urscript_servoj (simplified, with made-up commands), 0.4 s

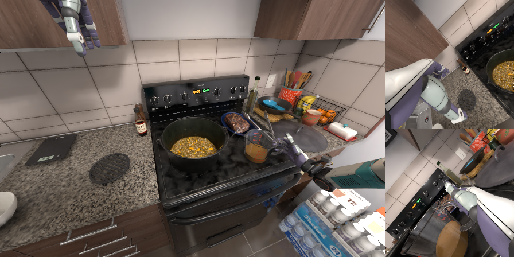R joints 53 72 -121 58 81 69 113, 456 -566 1008, 68 73 0, 73 -68 0, 0, tips 64 96 80, 24 89 110, 5 93 116, -13 87 111, -33 77 96. L joints 102 26 -54 95 67 -115 56, 516 83 1444, 0 0 -100, -100 0 0, 93, tips 15 10 122, 21 -103 119, 4 -105 123, -13 -106 119, -28 -102 98. Torso joints 551. Camera 115 -27 1475, 76 -25 -60, -31 -95 0
right: servoj([0.9234, 1.2611, -2.1101, 1.0061, 1.4220, 1.2127, 1.9646])
right: rq_move(255)
right: set_thumb([0.064, 0.096, 0.080])
right: set_index([0.024, 0.089, 0.110])
right: set_middle([0.005, 0.093, 0.116])
right: set_ring([-0.013, 0.087, 0.111])
right: set_little([-0.033, 0.077, 0.096])
left: servoj([1.7800, 0.4584, -0.9345, 1.6566, 1.1712, -1.9990, 0.9845])
left: rq_move(0)
left: set_thumb([0.015, 0.010, 0.122])
left: set_index([0.021, -0.103, 0.119])
left: set_middle([0.004, -0.105, 0.123])
left: set_ring([-0.013, -0.106, 0.119])
left: set_little([-0.028, -0.102, 0.098])
set_torso([0.551])

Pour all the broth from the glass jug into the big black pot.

right: servoj([0.9222, 1.2584, -2.1079, 1.0037, 1.4242, 1.2091, 1.9643])
right: set_thumb([0.064, 0.096, 0.079])
right: set_index([0.023, 0.073, 0.107])
right: set_middle([0.005, 0.076, 0.113])
right: set_ring([-0.012, 0.071, 0.108])
right: set_little([-0.031, 0.064, 0.093])
left: servoj([1.7790, 0.4589, -0.9344, 1.6550, 1.1713, -1.9970, 0.9803])
